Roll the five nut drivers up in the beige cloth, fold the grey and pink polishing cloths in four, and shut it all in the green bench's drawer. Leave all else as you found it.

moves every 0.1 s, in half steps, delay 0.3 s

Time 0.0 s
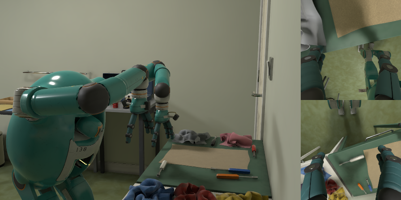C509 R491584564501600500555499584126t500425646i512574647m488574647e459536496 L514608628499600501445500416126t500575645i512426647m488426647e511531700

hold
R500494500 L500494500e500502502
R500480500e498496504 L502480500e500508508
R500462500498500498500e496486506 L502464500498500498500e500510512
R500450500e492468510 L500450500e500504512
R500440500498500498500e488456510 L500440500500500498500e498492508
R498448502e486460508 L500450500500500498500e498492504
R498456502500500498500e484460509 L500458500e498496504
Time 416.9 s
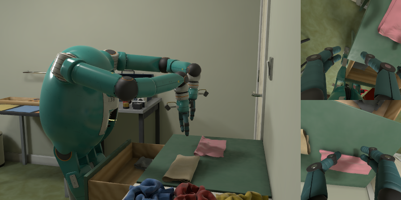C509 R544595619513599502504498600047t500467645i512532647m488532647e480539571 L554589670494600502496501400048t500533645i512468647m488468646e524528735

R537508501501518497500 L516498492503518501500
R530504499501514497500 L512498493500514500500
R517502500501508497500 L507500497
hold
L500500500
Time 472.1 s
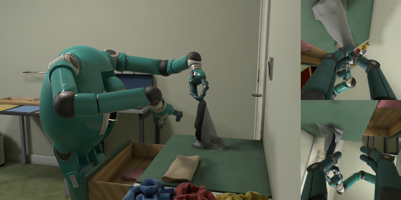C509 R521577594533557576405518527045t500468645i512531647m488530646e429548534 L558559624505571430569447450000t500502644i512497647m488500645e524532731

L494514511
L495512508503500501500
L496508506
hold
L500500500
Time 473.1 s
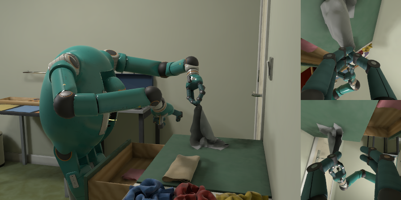C509 R521577594533557576405518527045t500468645i512531647m488530646e429547534 L555564629504573432570449450000t500502644i512497647m488500645e523535736

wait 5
R503504501 L500494500
R507506502499500503500 L500486500
R511510502497500503500 L500478500
R512512504495500504500 L499474503
R513516506496500506500 L499470503
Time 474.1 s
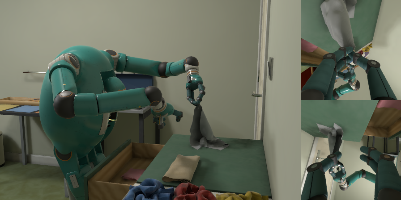C509 R522578594532557576405518527045t500468645i512531647m488530646e430548535 L555564629504573432570449450000t500502644i512497647m488500645e523534736

R515516505494502507500 L499468503
R517518504493502505500 L498468501
R517516504493502505500 L498466501499502498500
R517516504496502506500 L499468503
R517516504496500506500 L499468503
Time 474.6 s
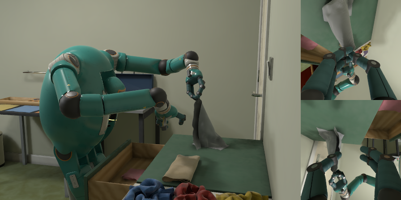C509 R525581596530562573405514527045t500468645i512531647m488530646e436548537 L555556629504573432570449450000t500502644i512497647m488500645e523530736

R517518504493500505500 L499466503
R515516505493502505500 L499466503
R514516503493502505500 L499470503
R512514504495500504500 L498474501
R510512505497500503500 L498480501
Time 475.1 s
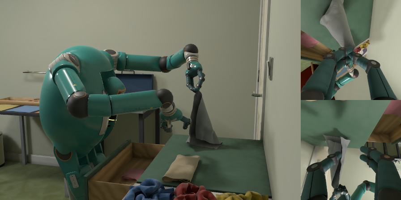C509 R530586597527567569404511527045t500468645i512531647m488530646e442549539 L554547630504573431569448449000t500502644i512497647m488500645e524526735

R510508503497502503500 L498484501
R504504500
L500496500
hold
hold
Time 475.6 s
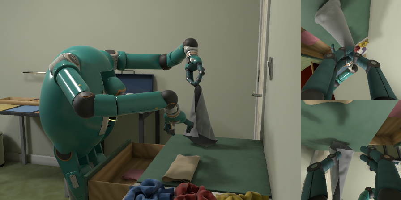C509 R533589597526570566404509528045t500468645i512531647m488530646e445549541 L554541630504573431569448449000t500502644i512497647m488500645e524523735

hold
hold
hold
hold
hold
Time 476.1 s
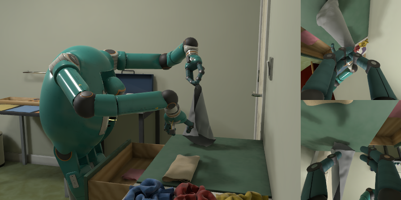C509 R533590597526570566404509528045t500468645i512531647m488530646e445549541 L554541630504573431569448449000t500502644i512497647m488500645e524523735

hold
hold
hold
hold
hold
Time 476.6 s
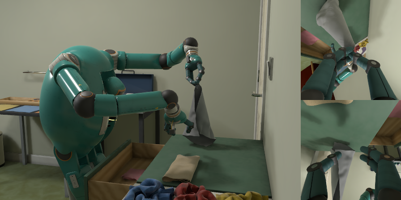C509 R533590597526570566404509528045t500468645i512531647m488530646e445549541 L554541630504573431569448449000t500502644i512497647m488500645e524523735

hold
hold
hold
hold
hold
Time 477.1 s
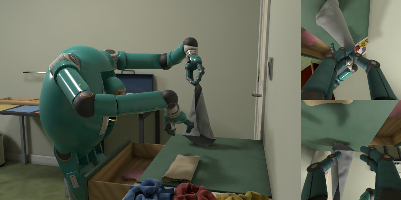C509 R533590597526570566404509528045t500468645i512531647m488530646e445549541 L554541630504573431569448449000t500502644i512497647m488500645e524523735

hold
hold
L499506503
L498512505
L496518506
L496520506
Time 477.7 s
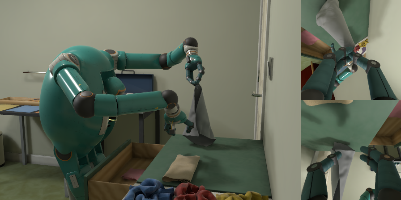C509 R533590597526570566404509528045t500468645i512531647m488530646e445549541 L554542630504573431569448449000t500502644i512497647m488500645e524523735

L495526508
L495530508
L493532509
L493532509
L491530510499500503500
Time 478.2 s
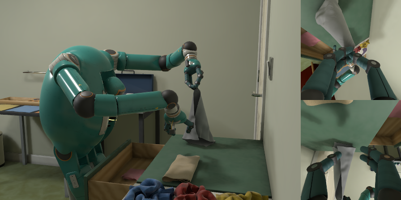C509 R533590597526570566404509528045t500468645i512531647m488530646e445549541 L553547632504573431569448449000t500502644i512497647m488500645e524526738

L491530514
L489528517501500502500
L488526518501500504500
L487526516
L489526517499502503500
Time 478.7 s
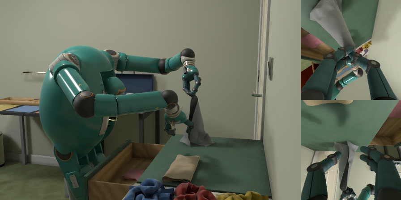C509 R533590597526570566404509528045t500468645i512531647m488530646e445549541 L550556636503573431570449449000t500502644i512497647m488500645e522531743

L488526518501502502500
L488526518501500504500
L488526518
L489526517499502503500
L491522514499502503500
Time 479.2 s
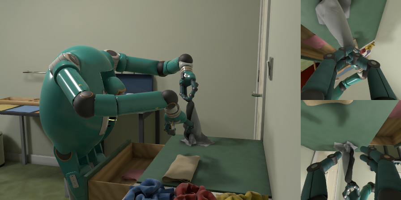C509 R533590597526570566404509528045t500468645i512531647m488530646e445549541 L546563640501573432571451449000t500502644i512497647m488500645e520535748

L492518512
L493514509501500502500
L495512508
L498506505501500502500
hold
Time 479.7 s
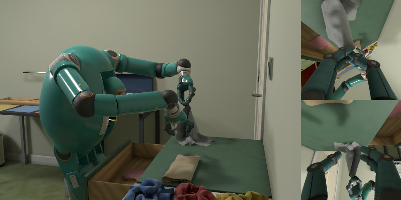C509 R533590597526570566404509528045t500468645i512531647m488530646e445549541 L544569644499573431571452448000t500502644i512497647m488500645e518538752

hold
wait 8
R501500502500502500500t500504500i500495500m500495500 L500502500
R501500504499504503500 L501502502
R500502506497506503500t500504500i500495500 L500502504
R500500506497508503500t500504500i500495500m500495500
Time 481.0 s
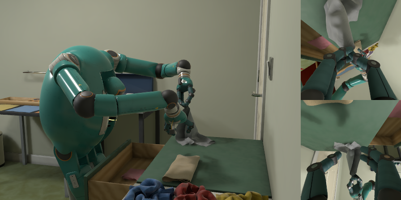C509 R533590597526570566404509528045t500468645i512531647m488530646e445549541 L544570645498573432572453448000t500502644i512497647m488500645e517538753

R500500506497510503500t500504500 L501502502
R502500506495510504500t500501500i500499500m500499500 L501502502
R501502508496510506500t500505499i500495499m500496499 L501502504
R501502508496510506500t500501500i500498500m500499500 L500502506
R502500510496512506500t500506499i500495499m500495499 L500502506
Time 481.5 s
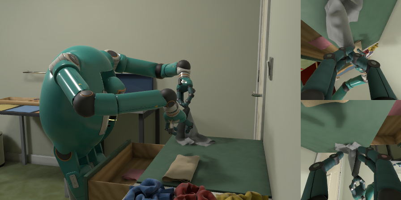C509 R533590599529573562407507535031t500474645i512523647m488523646e445547540 L544570645498573432572453448000t500502644i512497647m488500645e517539753

R502500510496514506500t500500501i500501501m500501501 L501502504
R502502510496514506500i500502501e506486498 L501502504
R502502510494514507500i500502501 L501504504
R503500512494514507500i500501500m500501500 L500504506
R503502514494516507500 L501504508
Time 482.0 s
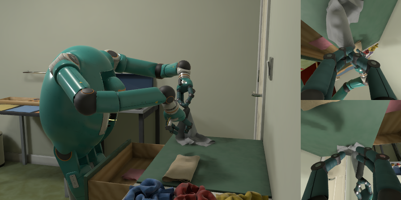C509 R533590601531577556411503545025t500478645i512521647m488521646e446545540 L544571647498573432572453448000t500502644i512497647m488500645e516539755

R503502514492518507500 L502502506
R503502512493518509500 L502502506
R501502513495516508500 L500504506
R501500514494516507500 L500504506
R501502514492518507500 L500502506
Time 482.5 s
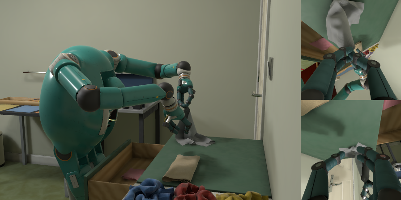C509 R534591604534582546418501558028t500477646i512522647m488522647e450542541 L544571648498573431572453448000t500502644i512497647m488500645e516539756

R503502514493518509500 L503502507
R503502512495516508500 L503504507
R503502512494516507500 L502504506
R503500514492518507500 L500504504
R503500514492518507500 L500502506
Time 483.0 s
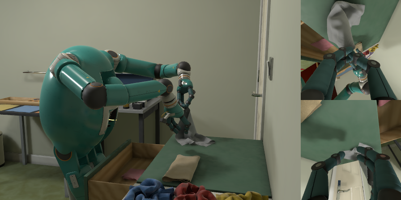C509 R535591608534587536429499570028t500477646i512522647m488522647e454541544 L545572650498573432572453448000t500502644i512497647m488500645e515539757

R503502514495516508500 L500504506
R503502512495516509500 L500504506
R503502514492516507500 L502504506
R503502512492518507500 L502504506
R503502514495518508500 L502504506
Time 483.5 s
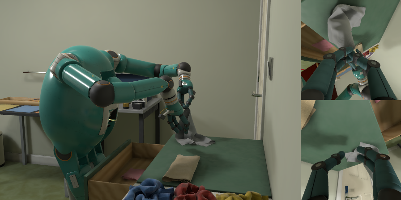C509 R536592611533591526441498581028t500477646i512522647m488522647e460540548 L545573652498573431572453448000t500502644i512497647m488500645e514540759

R503504514497518508500 L500504506
R503506514498518507500 L500504506
R503508512499518509500 L500504506
R503508514499516509500 L501504504
R503510514499516509500 L501506504
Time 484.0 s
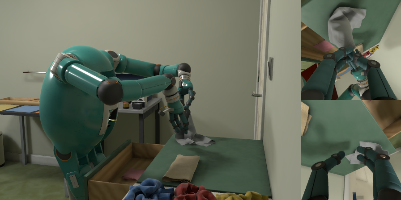C509 R536592614529594516455499589028t500477646i512522647m488522647e466540553 L545575653498573432572453448000t500502644i512497647m488500645e514540760

R503508514500518506500 L500506504
R505508513500518506500 L500504506
R505508513501518508500 L500504506
R503508514499518509500 L502506506
R503510514499518509500 L502506506
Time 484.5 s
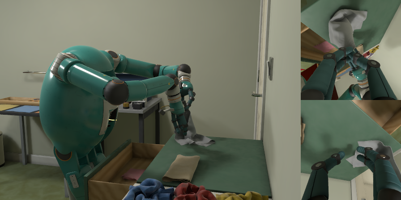C509 R537595618525596511471496596028t500477646i512522647m488522647e471541558 L545576655498573432572453448000t500502644i512497647m488500645e513541761

R503510514499518509500 L500504506
R503508512500518506500 L500504504
R503508512500518506500 L500504504
R503508512500516506500 L501506504
R503508514500516506500 L501504504
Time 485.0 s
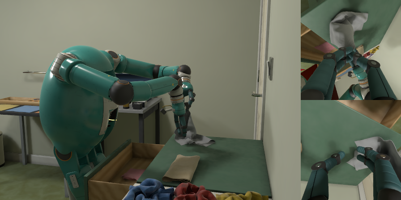C509 R538597622518598507488495599028t500477646i512522647m488522647e475542564 L545577656498573432572453448000t500502644i512497647m488500645e512541762

R504506511498516507500 L501504504
R502506510498514507500 L500504506
R502506510500512506500
R502506510502512506500 L499504503
R503506507500512504500 L501504502
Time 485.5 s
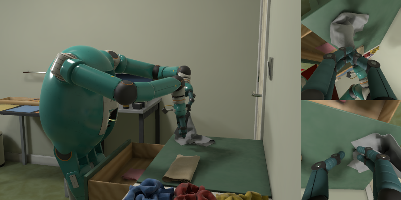C509 R539599625513599504503495600028t500477646i512522647m488522647e478543570 L546578657498573432572453448000t500502644i512497647m488500645e512542763

R503506507500510504500 L501504504
R503504507500508504500 L501502504
R502502506501508504500
R502504506501508502500 L499502503
R501504504499506503500
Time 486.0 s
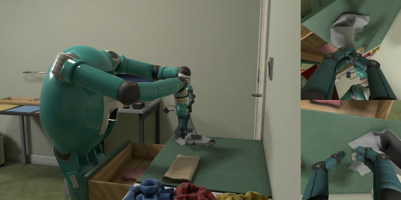C509 R539601627508600504514495599028t500477646i512522647m488522647e480543573 L546579658498573432572453448000t500502644i512497647m488500645e511542763

hold
R501500502
hold
hold
hold
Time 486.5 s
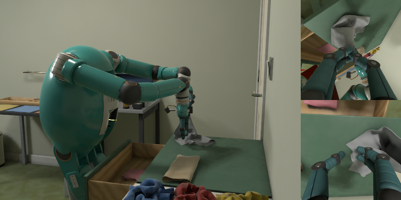C509 R539602628506600503519496598028t500477646i512522647m488522647e481544575 L546580659498573432572453448000t500502644i512497647m488500645e511542764

R497504503501498502500
R494508507501496502500
R493514509501494504500
R492516512501492504500
R492518512501494504500
R494518511501494504500
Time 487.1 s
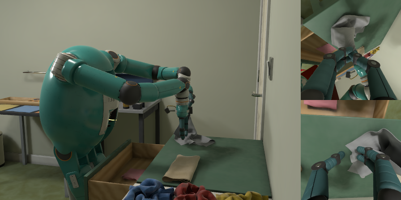C509 R539603629505600504517496598028t500477646i512522647m488522647e481545576 L546580659498573432572453448000t500502644i512497647m488500645e511542764

R497520508501496504500
R498518505500500504500
R499510503
R500502500500500500500
hold
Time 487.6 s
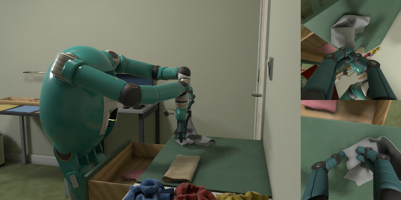C509 R537608632501600505513495599028t500477646i512522647m488522647e481547579 L546580659498573432572453448000t500502644i512497647m488500645e511542764

hold
hold
R500502500
R500506500
R500506500
R500506500
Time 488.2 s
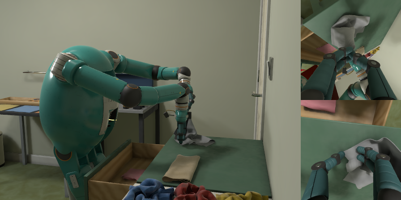C509 R537609632501600505513495599028t500477646i512522647m488522647e481547579 L546580659498573432572453448000t500502644i512497647m488500645e511542764

R500506500
R500506500
R500506500
hold
hold
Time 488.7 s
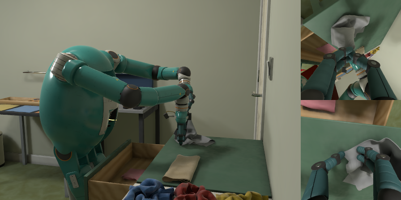C509 R537610632501600505513495599028t500477646i512522647m488522647e481548579 L546579659498573432572453448000t500502644i512497647m488500645e511542764

Rt500505500i500494500m500495500
hold
Ri500494500m500495500
Rt500504500i500494499m500495500
Rt500504500i500494499m500495500
Ri500494500m500495500
Rt500504500i500495500m500495500
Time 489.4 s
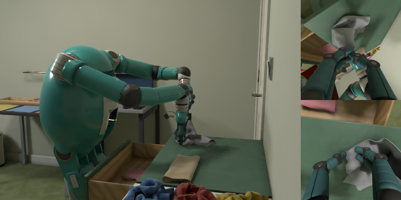C509 R537610632501600504513496599018t500482645i512516647m488518647e481548579 L545580659498573432572453448000t500502644i512497647m488500645e511542764

Rt500504500i500495500m500495500
Ri500495500m500495500
Rt500504500i500495500m500495500
Rt500504500i500495500m500495500
R499506498i500495500
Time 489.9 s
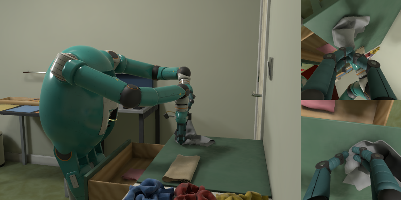C509 R537610632501600505513495599007t500487645i512510647m488512646e481548579 L546580659498573432572453448000t500502644i512497647m488500645e511542764

Rt500504501i500495500m500496501
Rt500504501m500496501
Rt500505500m500495500
Rt500501500i500496499m500494500
R497506499t500506497i500493497m500496498
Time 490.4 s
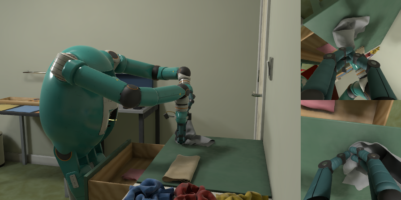C509 R537610632501600505513495599000t500491645i512504647m488507646e481548579 L546579659498573432572453448000t500502644i512497647m488500645e511542764

Rt500511494i500489495m500493496
R499506498t500516492i500486493m500491495
hold
Ri500487494
hold
